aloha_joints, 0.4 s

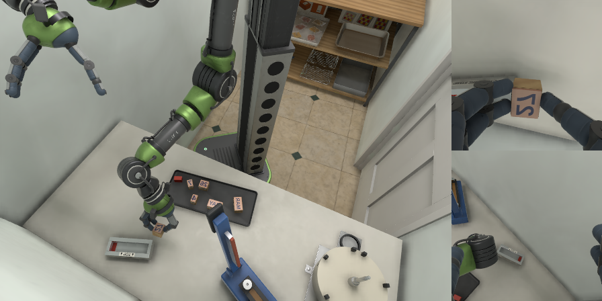R joints -45 50 71 54 -111 34, 472 392 542, 6 81 -58, 94 15 31, 126, tips 0 -75 146, 12 74 147, -12 74 147. L joints 38 5 77 -39 -84 -56, 381 554 89, 21 22 -95, -87 49 -7, 26, tips 0 21 145, 12 -22 146, -12 -22 147. Torso joints 825. Base. Camera 231 835 896, -12 -54 -83, -98 21 1
[0.668, 0.079, 1.345, -0.681, -1.470, -0.978, 0.20, 0.000, 0.021, 0.145, 0.012, -0.022, 0.146, -0.012, -0.022, 0.147, -0.785, 0.865, 1.245, 0.947, -1.931, 0.587, 1.00, 0.000, -0.075, 0.146, 0.012, 0.074, 0.147, -0.012, 0.074, 0.147, 0.825, 0.000, 0.000, 0.000]

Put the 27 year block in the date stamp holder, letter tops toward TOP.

[0.659, 0.188, 1.192, -0.755, -1.068, -1.663, 0.09, 0.000, 0.015, 0.143, 0.012, -0.017, 0.145, -0.012, -0.016, 0.145, -0.785, 0.865, 1.245, 0.947, -1.931, 0.587, 1.00, 0.000, -0.075, 0.146, 0.012, 0.074, 0.147, -0.012, 0.074, 0.147, 0.825, 0.000, 0.000, 0.000]
